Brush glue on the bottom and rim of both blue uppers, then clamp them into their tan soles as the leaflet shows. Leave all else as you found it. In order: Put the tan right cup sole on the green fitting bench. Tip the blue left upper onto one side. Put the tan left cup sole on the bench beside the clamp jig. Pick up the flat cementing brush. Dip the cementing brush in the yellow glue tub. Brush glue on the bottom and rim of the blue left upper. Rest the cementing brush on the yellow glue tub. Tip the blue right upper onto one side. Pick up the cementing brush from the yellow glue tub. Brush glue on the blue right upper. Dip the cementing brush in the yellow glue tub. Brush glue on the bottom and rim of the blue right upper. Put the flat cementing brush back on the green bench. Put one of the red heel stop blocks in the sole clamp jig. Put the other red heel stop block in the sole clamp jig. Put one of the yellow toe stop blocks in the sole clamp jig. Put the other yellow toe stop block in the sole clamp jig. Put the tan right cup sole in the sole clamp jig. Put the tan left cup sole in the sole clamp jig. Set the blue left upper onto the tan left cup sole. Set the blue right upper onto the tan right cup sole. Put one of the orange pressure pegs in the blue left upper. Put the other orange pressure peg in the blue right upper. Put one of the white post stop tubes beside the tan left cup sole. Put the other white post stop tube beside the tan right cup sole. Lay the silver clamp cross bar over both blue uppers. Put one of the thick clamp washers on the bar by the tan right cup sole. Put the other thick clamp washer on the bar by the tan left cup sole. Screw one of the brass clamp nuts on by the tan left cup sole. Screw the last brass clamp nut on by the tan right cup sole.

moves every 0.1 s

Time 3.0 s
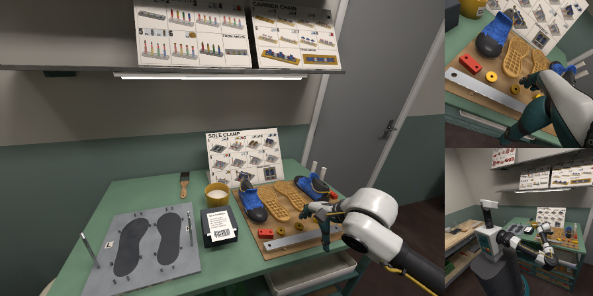C525 R573618345500600500485500599096t515488623i521606624m504606625r487607622l472604602e617591254 E491519

R498498500
R499496500e500498500
R499490500e498498500
R499483500e493500501
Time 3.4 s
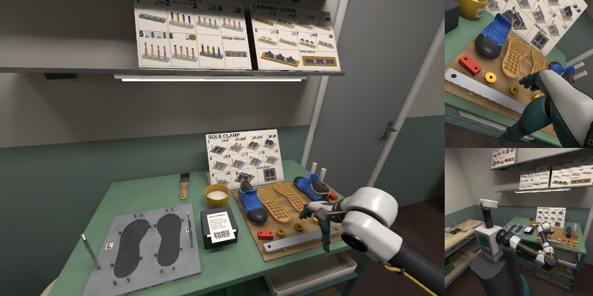C525 R573617346500600500485500599096t515488623i521606624m504606625r487607622l472604602e616593255 E491519

R498477499501500500500e491499502
R498472499e490495503
R498472499e490493503
R499475500e490492503
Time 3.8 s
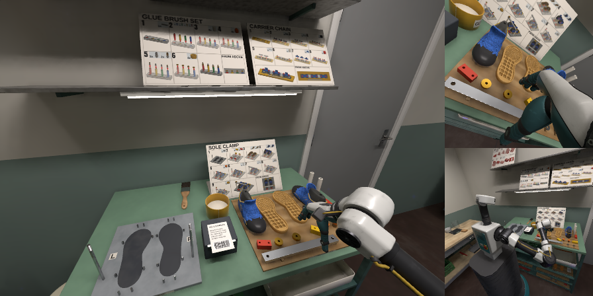C523 R572616350500600501485499599096t515488623i521606624m504606625r487607622l472604602e611602260 E491519

R499478500e491491502
R499479500e492490502
R498479500e493489501
R498479500e494487501
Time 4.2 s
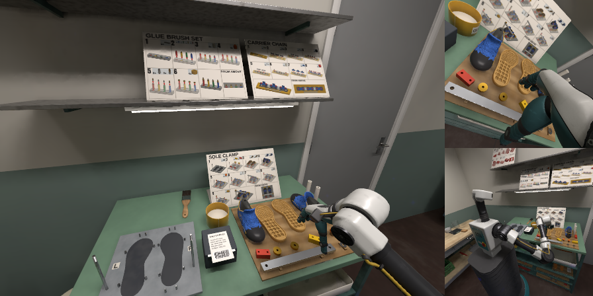C521 R572617353500600500485499599096t515488623i521606624m504606625r487607622l472604602e607608265 E491519

R498479500e495486500
R499480500e495484500
R499479500e496483500
R499480499e496483499
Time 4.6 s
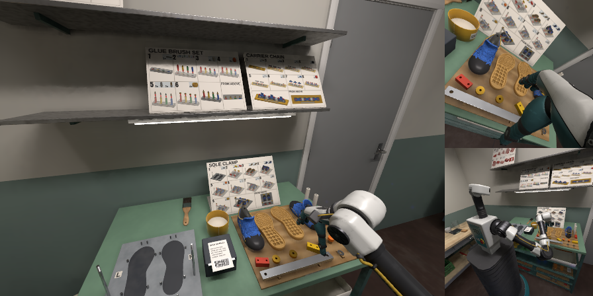C521 R571618355500600500485500599096t515488623i521606624m504606625r487607622l472604602e603611268 E491519

R498480499e496483499
R498483500e496483498
R498489500e497486497
hold
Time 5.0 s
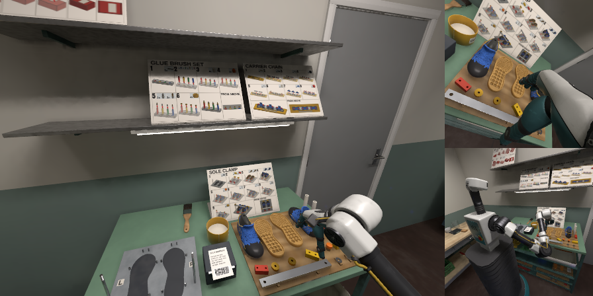C520 R571621357500600500485500599096t515488623i521606624m504606625r487607622l472604602e601614269 E491519

hold
R499499500499500500500
hold
hold
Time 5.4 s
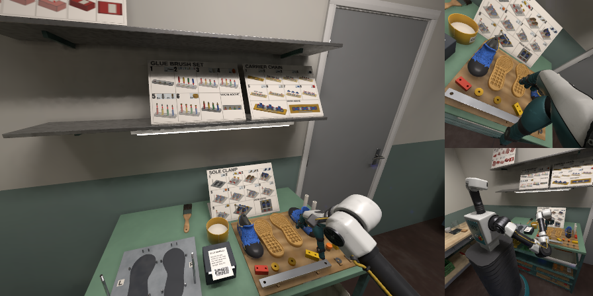C520 R571621357500600499485501599096t515488623i521606624m504606625r487607622l472604602e600614269 E491519

hold
E498512
E495538
E491569
E489588
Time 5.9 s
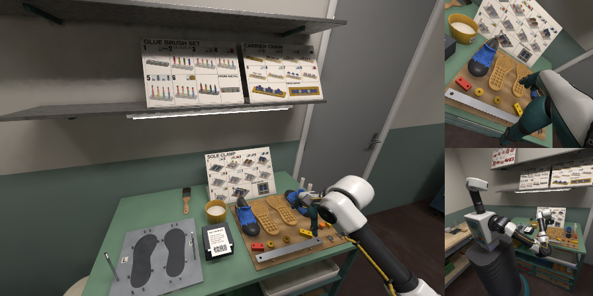C527 R569618358500600499483500599096t515488623i521606624m504606625r487607622l472604602e600611271 E490527

E489586
E492562
hold
hold
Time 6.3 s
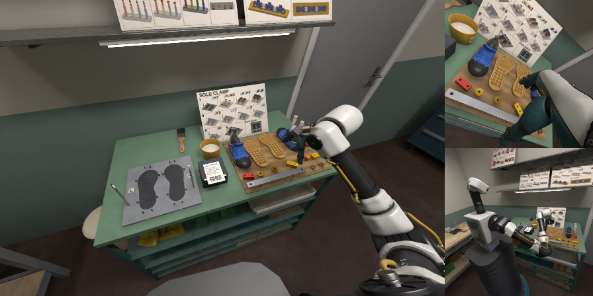C545 R564612363500600499479500598096t515488623i521606624m504606625r487607622l472604602e598605277 E488544

hold
hold
hold
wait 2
E510500
